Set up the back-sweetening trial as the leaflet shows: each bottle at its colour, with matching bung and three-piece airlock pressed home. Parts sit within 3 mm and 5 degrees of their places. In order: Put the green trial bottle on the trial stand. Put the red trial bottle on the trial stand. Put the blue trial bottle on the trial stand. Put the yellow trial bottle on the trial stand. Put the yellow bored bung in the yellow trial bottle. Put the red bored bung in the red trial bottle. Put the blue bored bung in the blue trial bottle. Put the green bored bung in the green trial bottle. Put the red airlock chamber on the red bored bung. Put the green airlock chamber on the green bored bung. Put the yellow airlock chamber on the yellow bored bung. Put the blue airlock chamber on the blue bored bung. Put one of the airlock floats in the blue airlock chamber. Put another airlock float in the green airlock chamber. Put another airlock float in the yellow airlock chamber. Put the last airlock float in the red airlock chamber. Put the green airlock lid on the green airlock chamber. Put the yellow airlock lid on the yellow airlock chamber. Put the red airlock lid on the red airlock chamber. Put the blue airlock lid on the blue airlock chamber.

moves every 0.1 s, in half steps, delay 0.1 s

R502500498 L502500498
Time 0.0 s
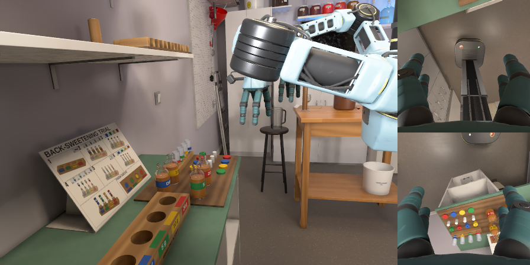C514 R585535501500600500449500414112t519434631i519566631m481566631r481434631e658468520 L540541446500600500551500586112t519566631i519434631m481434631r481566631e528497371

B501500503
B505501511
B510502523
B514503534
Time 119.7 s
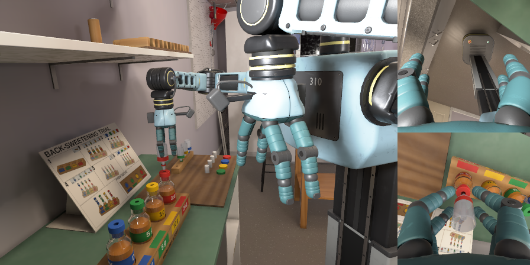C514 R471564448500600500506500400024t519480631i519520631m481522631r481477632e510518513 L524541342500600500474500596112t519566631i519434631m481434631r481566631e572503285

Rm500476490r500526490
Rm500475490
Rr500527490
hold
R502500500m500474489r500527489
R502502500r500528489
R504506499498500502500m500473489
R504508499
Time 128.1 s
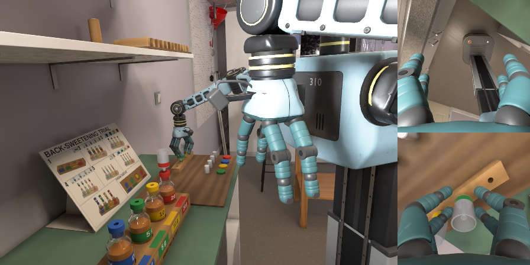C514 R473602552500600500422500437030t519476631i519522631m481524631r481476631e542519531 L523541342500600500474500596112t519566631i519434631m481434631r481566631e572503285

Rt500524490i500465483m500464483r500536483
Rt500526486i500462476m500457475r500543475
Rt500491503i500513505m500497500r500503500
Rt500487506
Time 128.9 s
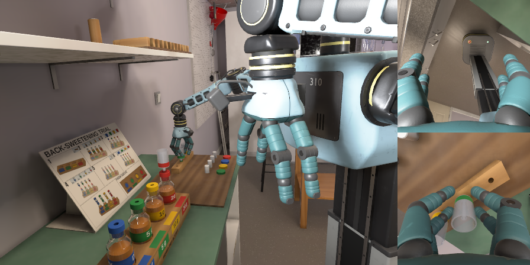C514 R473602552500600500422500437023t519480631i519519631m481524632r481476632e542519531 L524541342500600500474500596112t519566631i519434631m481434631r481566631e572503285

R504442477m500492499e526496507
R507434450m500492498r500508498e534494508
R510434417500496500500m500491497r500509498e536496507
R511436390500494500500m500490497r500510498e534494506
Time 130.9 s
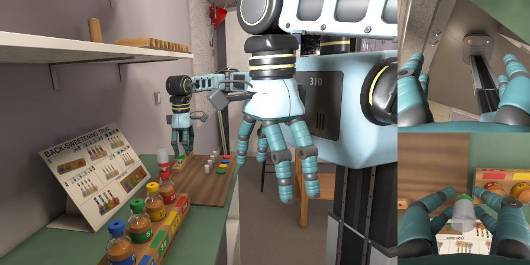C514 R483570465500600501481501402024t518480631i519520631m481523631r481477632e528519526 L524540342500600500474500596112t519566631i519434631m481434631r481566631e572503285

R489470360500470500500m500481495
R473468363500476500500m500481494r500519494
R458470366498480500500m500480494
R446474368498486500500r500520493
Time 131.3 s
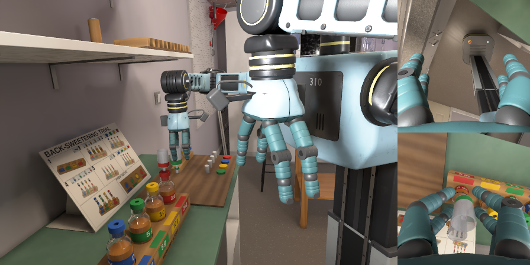C514 R481566442500600501500501400024t518480631i519520631m481523632r481477632e509518512 L523541342500600500474500596112t519566631i519434631m481434631r481566631e572503285

R437482372498490500500m500480493
R433490374m500479493r500521493
R433498383
R438504392m500478492r500522492
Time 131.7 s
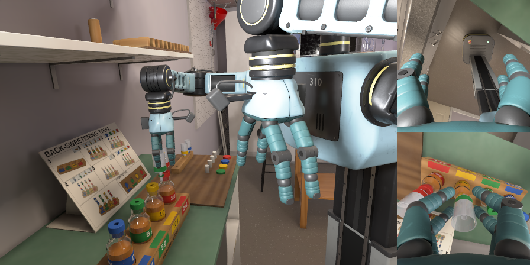C514 R471562421501600501506501400024t518480631i519520631m481523632r481477632e495517492 L523541341500600500474500596112t519566631i519434631m481434631r481566631e572502285

R446508409
R457510425m500477492r500523492
R472508452
Rm500476491r500524491
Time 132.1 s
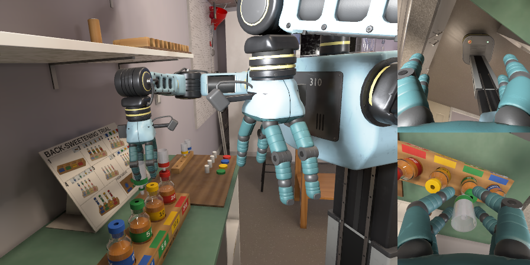C514 R462564404502600501507501400024t518480631i519520631m481523632r481477632e490517475 L524541341500600500474500596112t519566631i519434631m481434631r481566631e572502285

hold
hold
R500500502498500502500m500475490r500525490
hold
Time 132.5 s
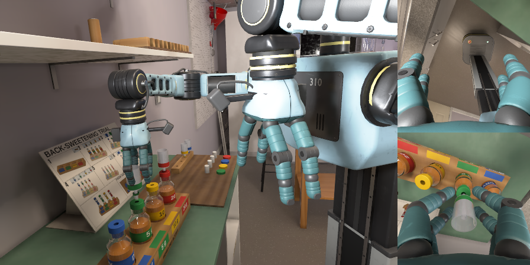C514 R460564401501600500507500400024t518480631i519520631m481523632r481477632e489517471 L524541341500600500474500596112t519566631i519434631m481434631r481566631e573503285

Rr500526490
Rm500474489
hold
Rm500473488r500527489
R502500502
R502504502r500528489
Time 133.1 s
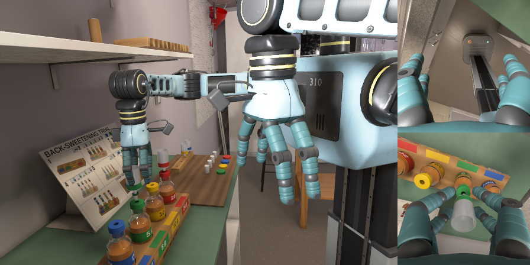C514 R459564401500600500507500400024t518480631i519520631m481522632r481477632e489517472 L524541341500600500474500596112t519566631i519434631m481434631r481566631e573503285

R502508502m500472488
R502510502
R503510504r500529488
R501512504
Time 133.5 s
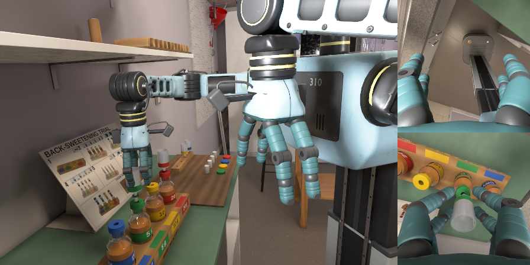C514 R459566401500600500507500400024t518480631i519520631m481522632r481477632e489517471 L524541341500600500474500596112t519566631i519434631m481434631r481566631e573503285

R501512504m500471487r500530487
R502514502
R502498502m500471487r500531487
Rm500471487
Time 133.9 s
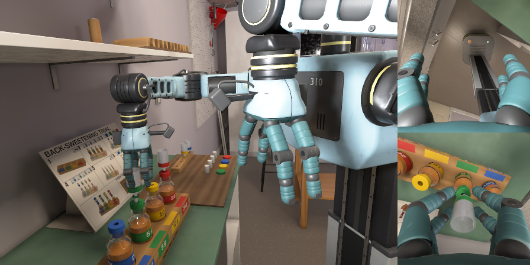C514 R460566401499600500507500400024t518480631i519520631m481522631r481477632e489518472 L524541341500600500474500596112t519566631i519434631m481434631r481566631e573503285

Rm500470487r500532486
hold
Rm500470486
Rm500469486r500533485
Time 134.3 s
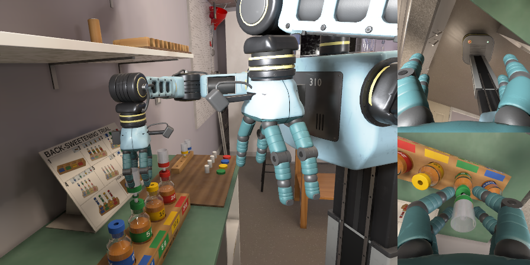C514 R459566401500600500507500400024t518480631i519520631m481522631r481477632e489518472 L523541341500600500474500596112t519566631i519434631m481434631r481566631e572503285

R503498504
R500494502
R500490502r500534484
R502488502501500504500m500468485
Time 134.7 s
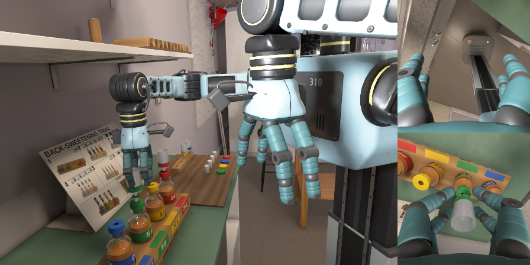C514 R459566401500600500507500400024t518480631i519520631m481522631r481477632e489518472 L524541341500600500474500596112t519566631i519434631m481434631r481566631e573503285

R504488501r500535484
R504492501501500504500r500535483
Rm500467485
Rr500536483
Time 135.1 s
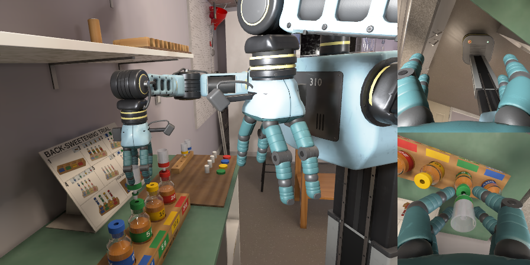C514 R460564401498600500507501400024t518480631i519520631m481522631r481477632e489517472 L524541341500600500474500596112t519566631i519434631m481434631r481566631e573503285

Rr500536482
Rm500466484
Rr500536482
hold
Rm500465483r500537481
R503498504
hold
Rm500464482r500538480
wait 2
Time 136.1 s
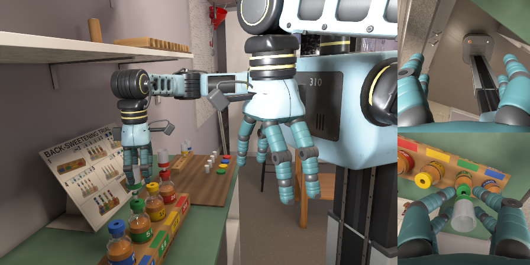C514 R460564401498600501507501400024t518480631i519520631m481522632r481478632e489517472 L524541341500600500474500596112t519566631i519434631m481434631r481566631e573503285

Rm500463481
R501502504500500498500r500538479
R501506504499500496500
R501510504m500462480
R502512502
R502512502
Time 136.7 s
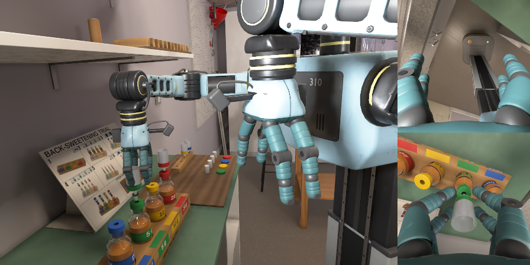C514 R459565401500600500507500400024t518480631i519520631m481522632r481478631e489517472 L524541341500600500474500596112t519566631i519434631m481434631r481566631e573503285

R502512502
R502512502
R503514504
R503514504
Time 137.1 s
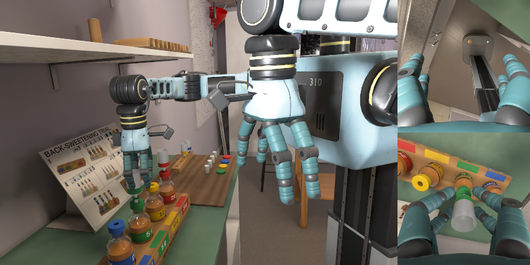C514 R459567401500600500507500400024t518480631i519520631m481522632r481478631e489518472 L524541341500600500474500596112t519566631i519434631m481434631r481566631e573503285

R502512502
R502506502
hold
hold
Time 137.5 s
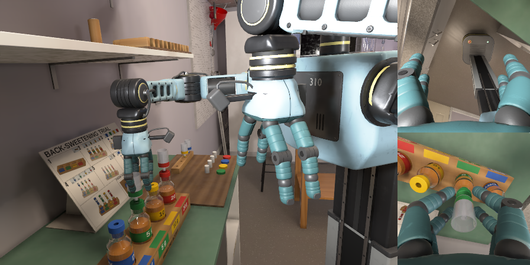C514 R459569401500600500507500400024t518480631i519520631m481522632r481478631e489519472 L524541341500600500474500596112t519566631i519434631m481434631r481566631e573503285

R502506502
R502512502
R502518502
R500522502
hold
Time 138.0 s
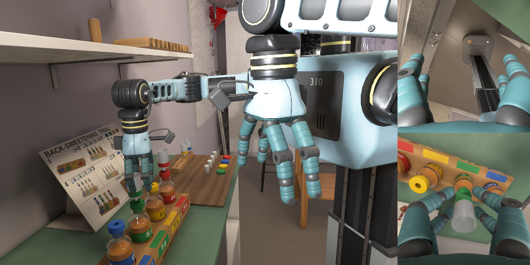C514 R460570401499600500507500400024t518480631i519520631m481522632r481478631e489519472 L524540341500600500474500596112t519566631i519434631m481434631r481566631e573503285

R500518502t500493500i500507500m500467482r500532483
R500508502t500481500i500519500m500479489r500521489
R500498502t500481500i500520500m500484492r500517492
R501494504m500488494r500514494
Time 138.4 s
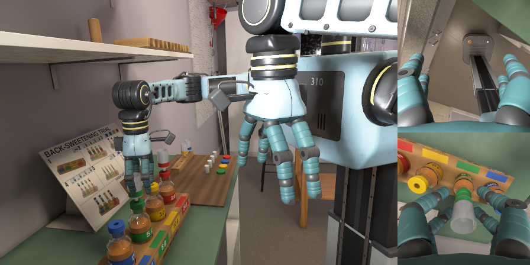C514 R460570401499600500507500400047t518468631i519531631m481522630r481477630e489519472 L524541341500600500474500596112t519566631i519434631m481434631r481566631e572503285

Ri500507500m500491496r500511496
Rm500493497r500507497
Rm500496498r500504498
R504496501m500499499r500500499
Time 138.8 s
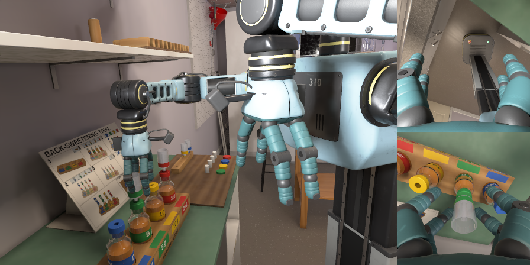C514 R459570401500600500507500400065t518459631i519541631m481524629r481477629e489519472 L523541341500600500474500596112t519566631i519434631m481434631r481566631e573503285

Rm500502500r500497500
Rm500505501r500495501
Rm500508502r500492502
Rm500513502r500488502
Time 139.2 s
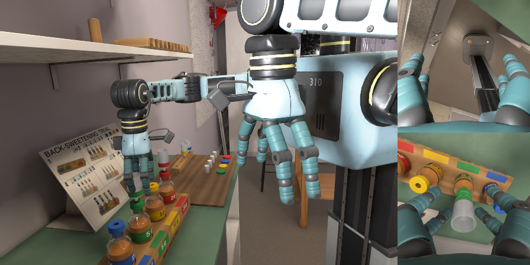C514 R460570401500600500507500400065t518459631i519541631m481527629r481473629e489519472 L524541341500600500474500596112t519566631i519434631m481434631r481566631e573503285

Rm500512501r500488501
Rm500509501r500491501
hold
R502488502r500497500
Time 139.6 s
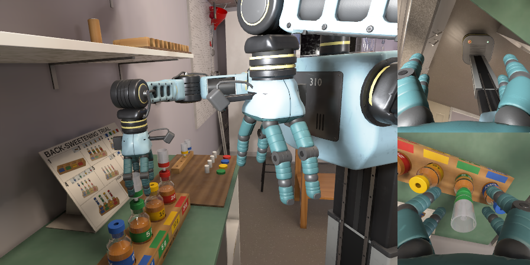C514 R459570401500600500507500400065t518459631i519541631m481539631r481461631e489519472 L524541341500600500474500596112t519566631i519434631m481434631r481566631e573503285

R502468502
R504446511
R511432526
R520434553t500505500i500495500m500496500r500505500
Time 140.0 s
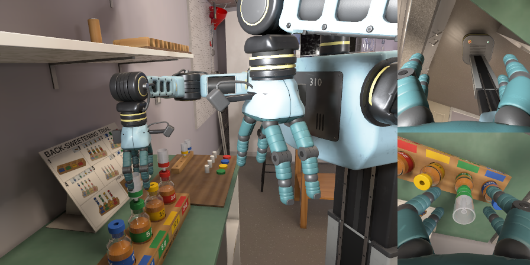C514 R460564402500600500507500400065t518459631i519541631m481541631r481459631e490518472 L524541341500600500474500596112t519566631i519434631m481434631r481566631e573503285

R533442585
R542458612500502500500t500505500i500495500m500496500r500505500
R547472629500504500500t500505500i500495500m500495500r500505500
R547484636502506498500i500495500m500495500r500505500
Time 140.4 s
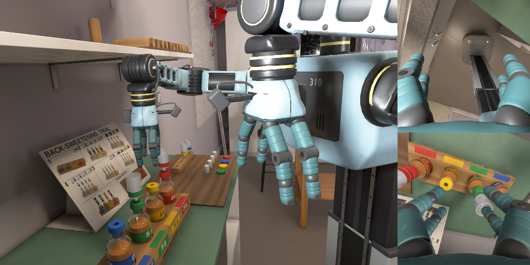C514 R465555415499600500506500400056t518465631i519536631m481537631r481464631e492514483 L524541341500600500474500596112t519566631i519434631m481434631r481566631e573503285

R547494638502508498500m500495500
R545500638502508498500t500507499i500489498m500490498r500511498
R543506638502508498500t500501500i500499500m500499500r500501500
R539510639502510498500m500501500r500499500
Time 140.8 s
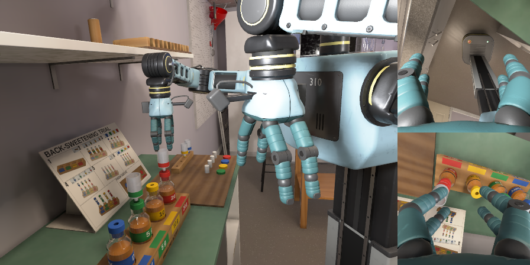C514 R472554437498600499502499400042t518471631i519529631m481529631r481471630e502515504 L524541342500600500474500596112t519566631i519434631m481434631r481566631e573503285

R535516640504512497500
R531520641504514497500m500501500
R527522639502516498500
R519526641502518498500
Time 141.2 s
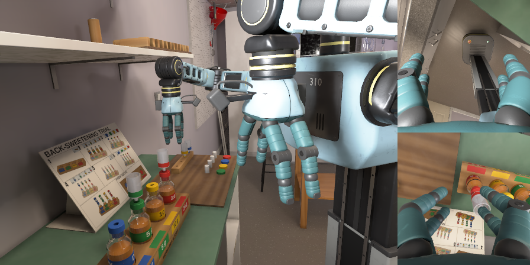C514 R477557460499600500496500400047t518469631i519531631m481531631r481469631e518517520 L524541342500600500474500596112t519566631i519434631m481434631r481566631e573503285

R513530640502522500500
R507536639502526500500
R500540638502530500500
R494544636502534500500e571502521
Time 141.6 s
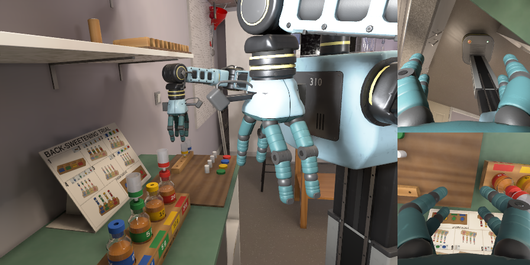C514 R478562482499600499483499401047t518469631i519531631m481531631r481468631e536517529 L524541342500600500474500596112t519566631i519434631m481434631r481566631e572503285

R489546634502538500500e556504514
R489548631502542500500
R491548624502546500500
R496548617502546502500
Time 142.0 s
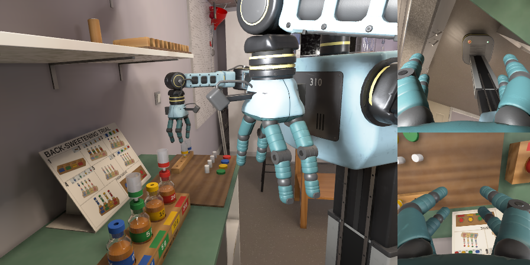C514 R476570504500600499463499407047t518469631i519531631m481531631r481468631e547517532 L523540342500600500474500596112t519566631i519434631m481434631r481566631e572503285

R501544610502548502500
R504542607502548502500
R508538606502548502500
R509538610502546500500
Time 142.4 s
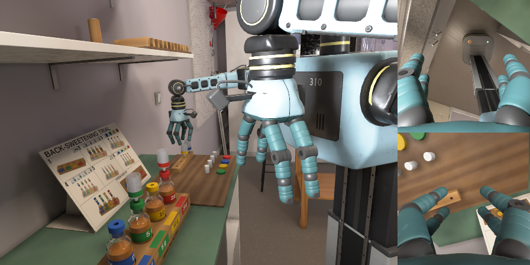C514 R476577522500600499439499420047t518469631i519531631m481531631r481468631e551517533 L524541342500600500474500596112t519566631i519434631m481434631r481566631e572503285

R507538619502544500500e500506502
R502538628502538500500
R501536634502526502500
R501532632502516502500
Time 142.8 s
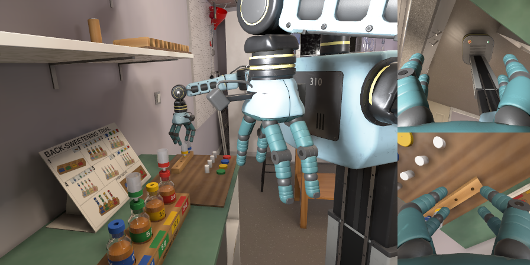C514 R476583542501600499422500437047t518469631i519531631m481531631r481468631e552517533 L524541342500600500474500596112t519566631i519434631m481434631r481566631e572503285

R504528626
R507524609
R510520592
R509514566
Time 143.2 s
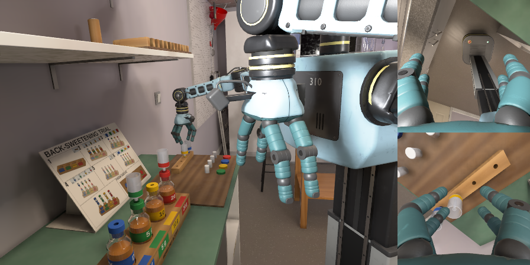C514 R477588562500600499420499441047t518469631i519531631m481531631r481468631e546518532 L523541342500600500474500596112t519566631i519434631m481434631r481566631e572503285

R505506538
hold
hold
hold
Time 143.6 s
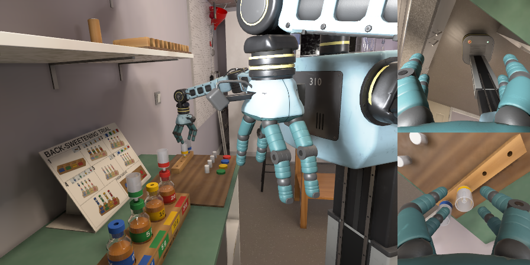C514 R477590568500600499420500441047t518469631i519531631m481531631r481468631e543519531 L523541342500600500474500596112t519566631i519434631m481434631r481566631e573503285

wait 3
R501498496
hold
hold
R504498497
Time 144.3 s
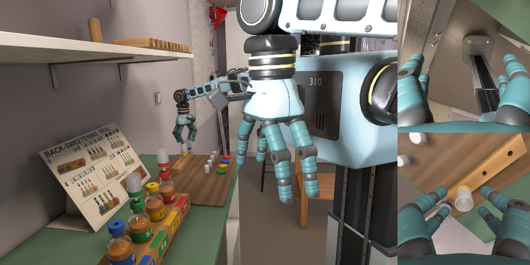C514 R477590568500600500420500441047t518469631i519531631m481531631r481468631e543519531 L523541342500600500474500596112t519566631i519434631m481434631r481566631e572503285

hold
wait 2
R502518498
R502536498
R502552498
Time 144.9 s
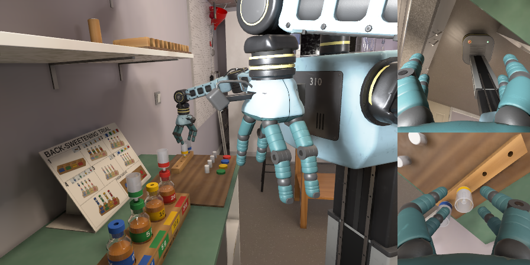C514 R477591568500600500420500441047t518469631i519531631m481531631r481468631e543519531 L524541342500600500474500596112t519566631i519434631m481434631r481566631e572503285

R504554499
R504546499
R504534499t500506500i500494500m500494500r500506500
R504520497t500503500i500495500m500495500r500504500
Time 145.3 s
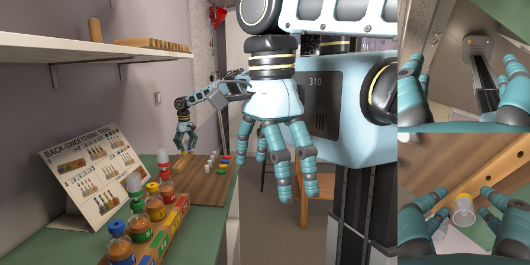C514 R477600568500600500420500441047t518469631i519531631m481531631r481468631e540520531 L523541342500600500474500596112t519566631i519434631m481434631r481566631e572503285

R502510498t500513497i500480495m500480495r500520495
Rt500505500i500495500m500495500r500505500
Rt500504501i500496501m500500501r500500501
Rt500499501i500500501m500498500r500502500
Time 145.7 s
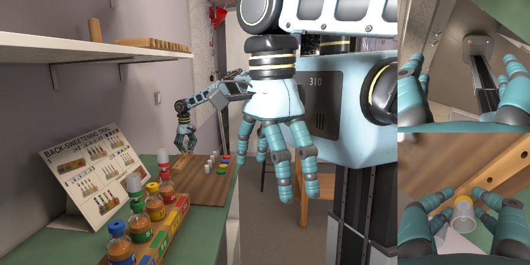C514 R477602568500600500420500441025t518478630i519520630m481524631r481476630e539520530 L524541342500600500474500596112t519566631i519434631m481434631r481566631e572503285

Rt500512496i500481493m500479493r500521493
Rt500522490i500466482m500463482r500536483
Rt500523489i500467480m500461479r500539480
Rt500491504i500516506m500498500r500503501
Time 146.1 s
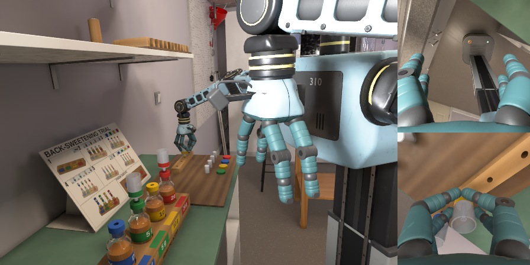C514 R477602568500600500420500441000t518491626i519502624m481522631r481477630e539520530 L523541342500600500474500596112t519566631i519434631m481434631r481566631e572503285

Rt500488506m500498501r500503501
R504488499t500489505m500497501r500504501
R504468499m500495500r500506500
R501450485t501499500i500503501m500494499r500507499
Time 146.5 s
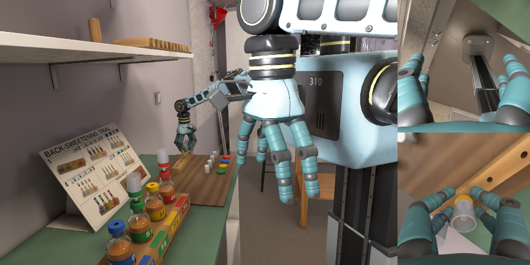C514 R477601568500600500420500441022t518480631i519518631m481524632r481476632e539520530 L524541342500600500474500596112t519566631i519434631m481434631r481566631e572503285

R501436463m500493498
R501432431r500508498e551490512
R501434400500496500500m500492498e555494512
R503440377500492500500m500491498r500509498
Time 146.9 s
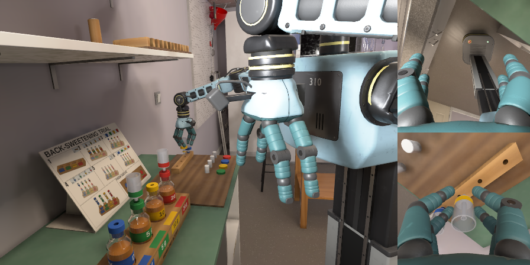C514 R477592561500600500420500441024t519480631i519520631m481524632r481477632e545518532 L524541342500600500474500596112t519566631i519434631m481434631r481566631e572503285

R504446365500488500500m500491497r500510497
R505450358500486498500m500490497
R507454356498482498500r500511496
R508458354498478498500m500489497
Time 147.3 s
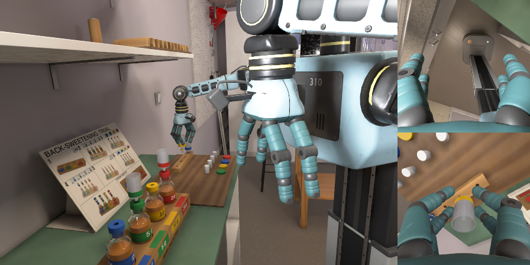C514 R477583540499600501424501435024t519480631i519520631m481523632r481477632e553517533 L524541342500600500474500596112t519566631i519434631m481434631r481566631e572503286

R512460353498472498500m500488497r500511496e502502502
R516462352498466498500m500488496r500512496e492506500
R519462354498460498500m500487496
R521464353498456498500m500486496r500513496
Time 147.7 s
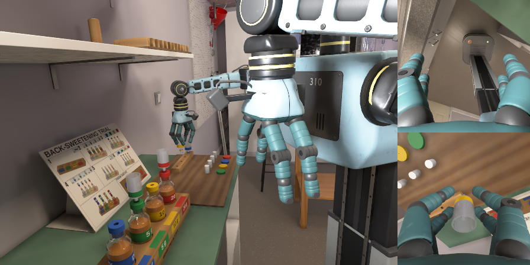C514 R479577516500600501435501424024t519480631i519520631m481523632r481477631e554517533 L524541342500600500474500596112t519566631i519434631m481434631r481566631e572502286

R521466353498452498500m500486496
R523470353498452498500r500514496
R523472353498452498500m500485495
R520472351498452498500m500484495r500515496
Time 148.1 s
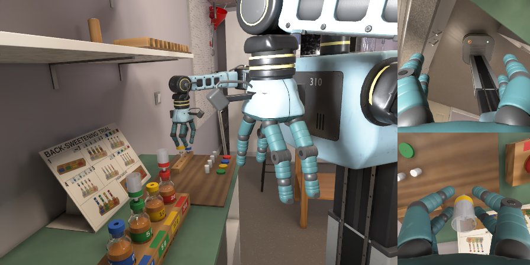C514 R481571493499600501456501410024t519480631i519520631m481523632r481477631e548517532 L524541342500600500474500596112t519566631i519434631m481434631r481566631e572503286

R518474352498454498500r500516495
R514474351498456498500m500483495
R512474351498460498500m500483494r500517495
R506474350498462498500e378500436 Le500500500
